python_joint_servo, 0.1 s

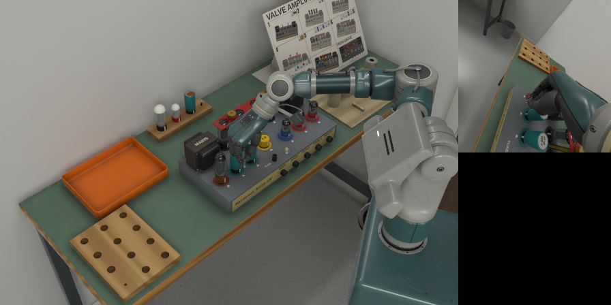R joints 67 94 -73 107 117 -54 -48, 437 -362 156, 4 3 -100, 64 77 5, 0, tips 15 38 124, 16 55 126, 6 44 67, -10 42 60, -22 40 54. Torso joints 673. Base. Camera 151 604 1175, 23 -67 -70, -95 -32 0
arm.servo_j([1.177, 1.640, -1.277, 1.865, 2.050, -0.939, -0.832])
arm.gripper.move(0.000)
arm.move_thumb(0.015, 0.038, 0.124)
arm.move_index(0.016, 0.055, 0.126)
arm.move_middle(0.006, 0.044, 0.067)
arm.move_ring(-0.010, 0.042, 0.060)
arm.move_little(-0.022, 0.040, 0.054)
torso.move(0.673)
base.move(0.000, 0.000, 0.000)

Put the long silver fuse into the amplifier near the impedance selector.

arm.servo_j([1.240, 1.722, -1.366, 1.790, 2.156, -0.997, -1.011])
arm.move_thumb(0.016, 0.044, 0.123)
arm.move_index(0.016, 0.050, 0.124)
arm.move_little(-0.021, 0.040, 0.054)
